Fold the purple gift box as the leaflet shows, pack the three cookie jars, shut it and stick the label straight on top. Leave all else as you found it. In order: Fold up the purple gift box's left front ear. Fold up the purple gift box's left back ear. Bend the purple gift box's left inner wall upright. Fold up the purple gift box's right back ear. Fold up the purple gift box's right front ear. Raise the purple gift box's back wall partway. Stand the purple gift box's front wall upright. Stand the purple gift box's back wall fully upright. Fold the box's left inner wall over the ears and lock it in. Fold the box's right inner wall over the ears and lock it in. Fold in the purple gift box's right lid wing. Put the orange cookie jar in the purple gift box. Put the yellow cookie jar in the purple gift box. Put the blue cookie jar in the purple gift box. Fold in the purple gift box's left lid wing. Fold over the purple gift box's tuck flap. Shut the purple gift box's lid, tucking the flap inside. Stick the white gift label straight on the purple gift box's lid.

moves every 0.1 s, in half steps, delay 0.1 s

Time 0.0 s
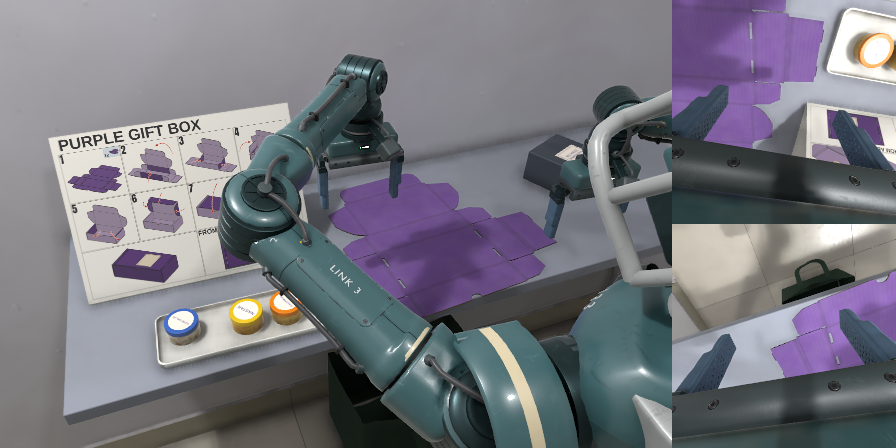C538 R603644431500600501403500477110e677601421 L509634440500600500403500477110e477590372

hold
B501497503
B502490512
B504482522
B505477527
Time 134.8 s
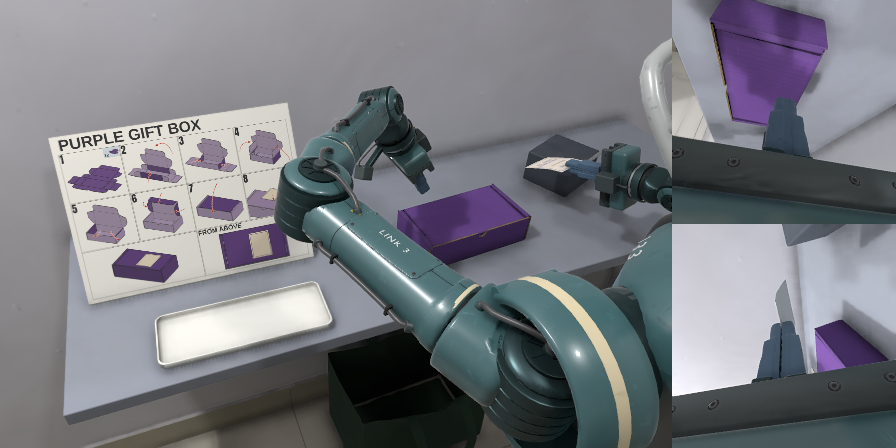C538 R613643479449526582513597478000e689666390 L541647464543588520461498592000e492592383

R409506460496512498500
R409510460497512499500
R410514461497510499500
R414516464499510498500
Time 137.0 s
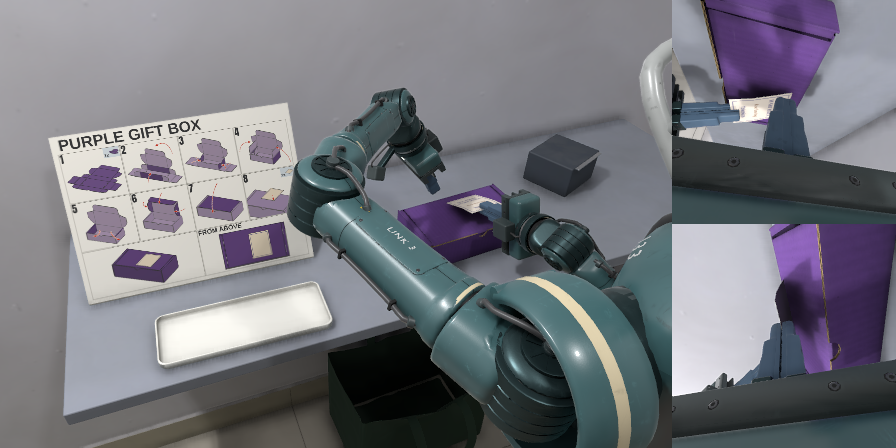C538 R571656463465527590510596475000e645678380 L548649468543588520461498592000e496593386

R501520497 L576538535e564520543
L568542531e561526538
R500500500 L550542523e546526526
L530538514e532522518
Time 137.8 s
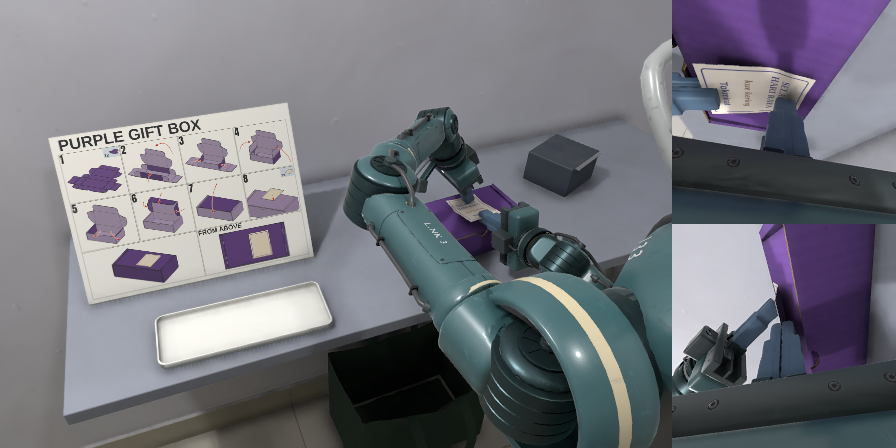C538 R571660462464522591509597479000e648679376 L566662477542588521461497592000e513601397

R499496498
R499492498
hold
hold
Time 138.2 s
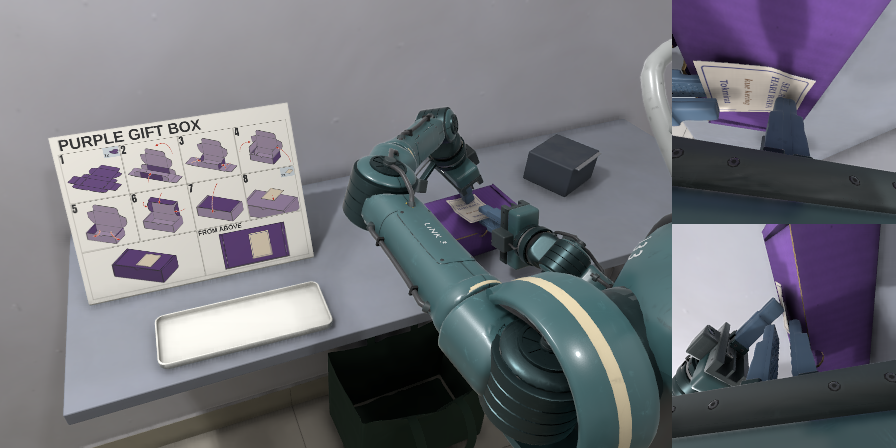C538 R571659462464522591509597480013e648679377 L566662477542588521461497592000e513601397

hold
R501500502 L500514500
R509498492 L501500494
R518496480 L506488487
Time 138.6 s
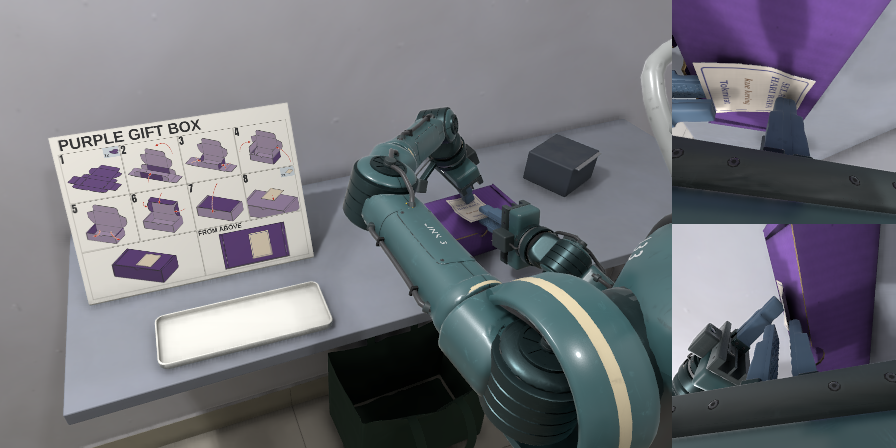C538 R571658462464522591508597479013e648679377 L566662477542588521461497592000e513601397

R533488473 L513488468
R549480472 L515498460
R563474480 L511514472
R573470488 L504522491e497504499
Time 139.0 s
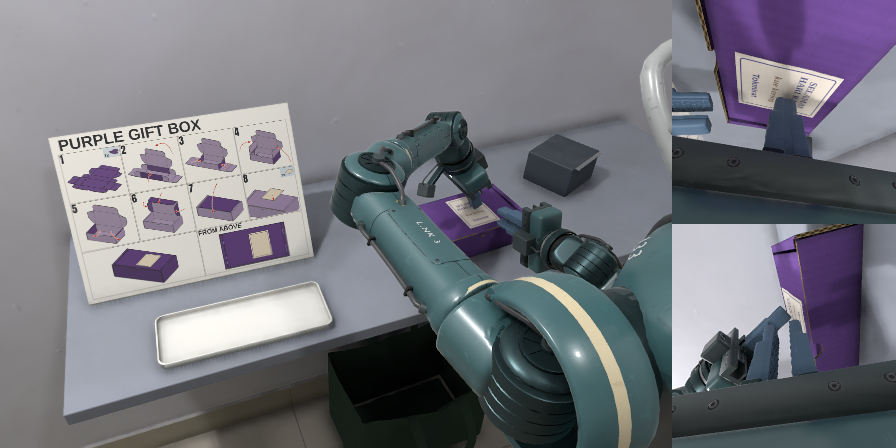C538 R580655456464522591509597479013e654680373 L569661470542588521461497592000e509598395

R574468494 L499516498e501504502
R573468500500500500527 L499510498e504498502
R560472503e550492509 L501498494e499494498
R545478505e538488505 L505488485e493488497
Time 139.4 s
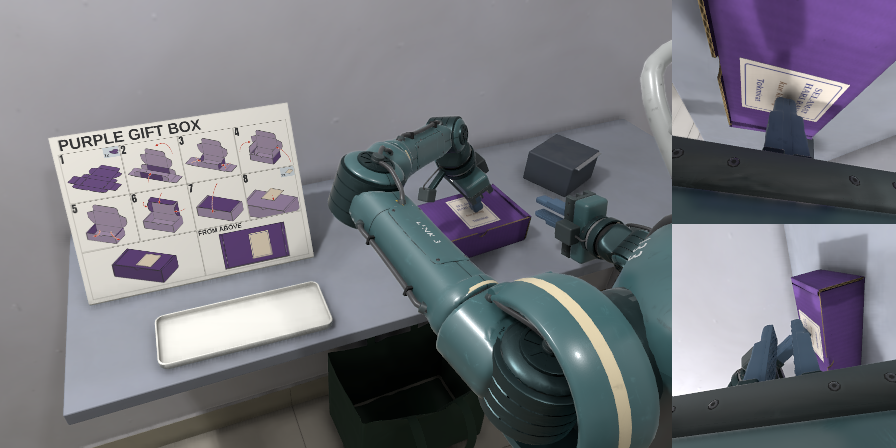C538 R596648455464522591509598480021e667679373 L569662470542588521460497592000e509598395

R525486503e522490501 L512488469
L515500460
R500500500 L512514474
L504522491
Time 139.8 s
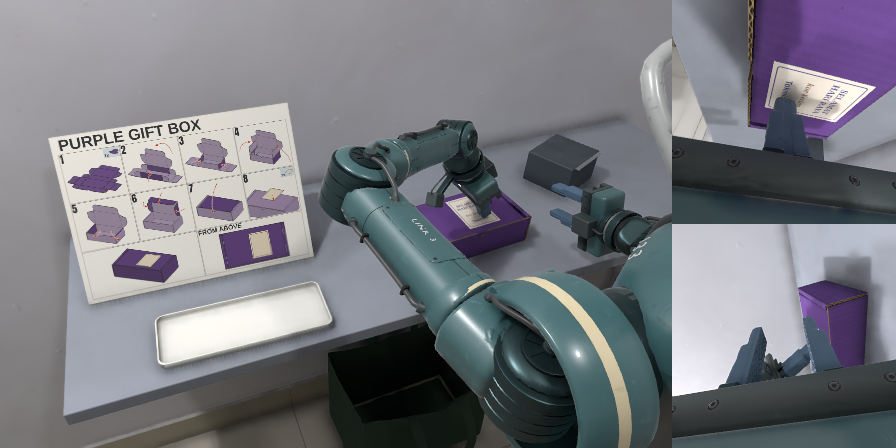C538 R601645455464522591509598480040e673677374 L572661463542588521461497592000e506595393

hold
L499508498
L493492497
L485472491498502501540
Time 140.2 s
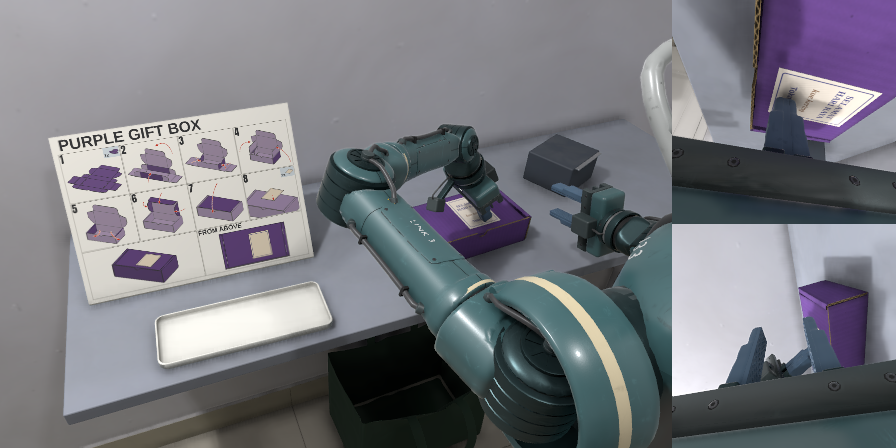C538 R601646455464522591508598480040e673677374 L572662463542588521461497592000e505595393

L468452482
L449446470e454466463
L436450464e445468452
L429458457e439478443
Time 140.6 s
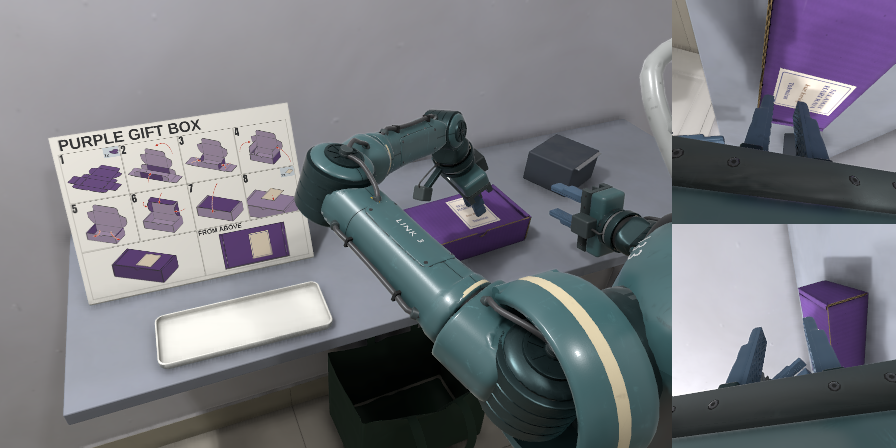C538 R601646455464522591508598480040e673677374 L563652458542588521461497592027e499590388

L422466454e442480440
L423472456e446488439
L436478462e456496447
L451486469
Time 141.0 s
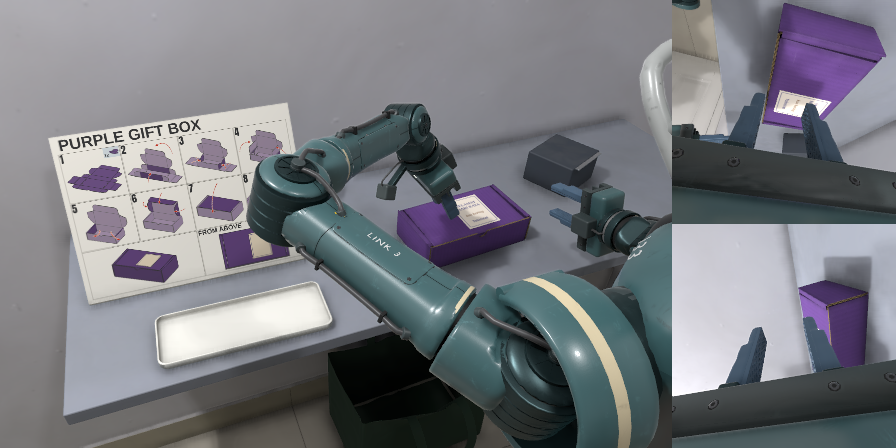C538 R601645455464522591508598480040e673677374 L547645448542588521461497592040e486586375

L472492485
hold
hold
hold
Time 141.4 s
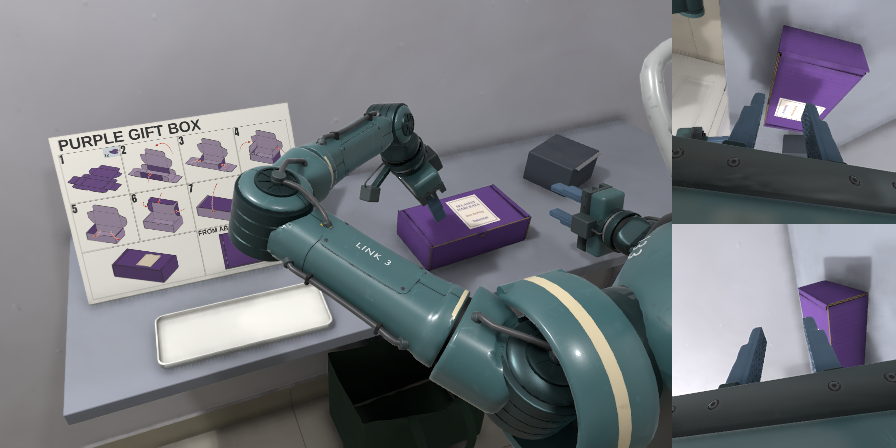C538 R601646455464522591509598480040e673677374 L542644445542588520461497592040e481586369

hold
hold
hold
hold
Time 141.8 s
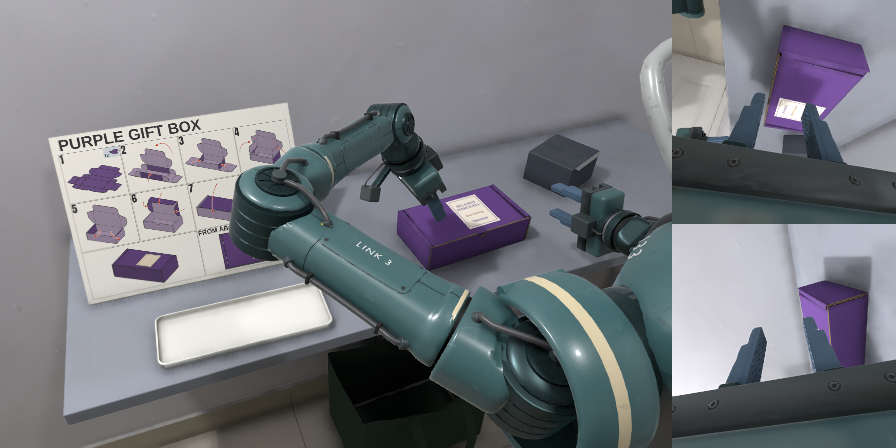C538 R601646455464522591509598480040e673677374 L542644445542589520461497592040e481586369

hold
hold
hold
hold
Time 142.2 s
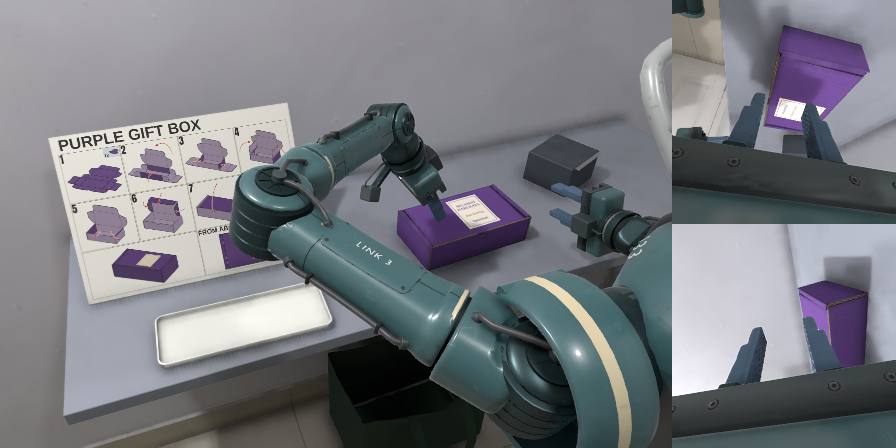C538 R601646455464522591509598480040e673677374 L542644445542589520461497592040e481586369

done
